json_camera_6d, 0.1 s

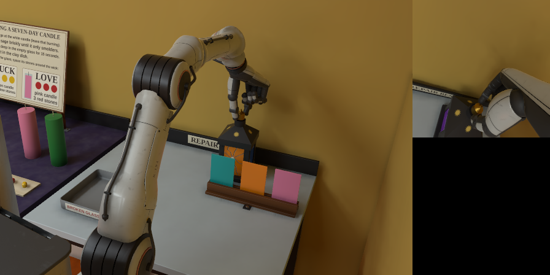R 117 -85 1430, -6 89 45, 67 -30 68, 16, tips 22 40 177, 22 94 178, 9 60 103, -14 58 92, -31 56 84. Base. Camera 1667, 4 -89 -45
{"arm": {"position": [0.117, -0.085, 1.430], "rotation": [-0.741, -0.344, 0.577, 0.669, -0.302, 0.679], "gripper": 0.016, "thumb": [0.022, 0.040, 0.177], "index": [0.022, 0.094, 0.178], "middle": [0.009, 0.060, 0.103], "ring": [-0.014, 0.058, 0.092], "little": [-0.031, 0.056, 0.084]}, "base": [0.000, 0.000, 0.000]}

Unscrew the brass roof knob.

{"arm": {"position": [0.117, -0.084, 1.430], "rotation": [-0.498, -0.407, 0.766, 0.866, -0.187, 0.464], "gripper": 0.017, "thumb": [0.022, 0.039, 0.177], "index": [0.021, 0.094, 0.178], "middle": [0.009, 0.061, 0.105], "ring": [-0.014, 0.057, 0.094], "little": [-0.030, 0.056, 0.084]}, "base": [0.000, 0.000, 0.000]}
